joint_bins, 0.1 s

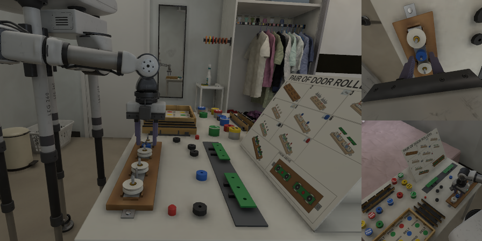R joints 98 95 -94 127 -88 84 -77, 555 -219 47, 0 -1 -100, 96 27 0, 38. Torso joints 555. Base. Camera 792 -794 274, -22 94 -25, 97 23 4

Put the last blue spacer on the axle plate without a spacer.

123 130 131 119 132 130 124 88 128 128 128 128
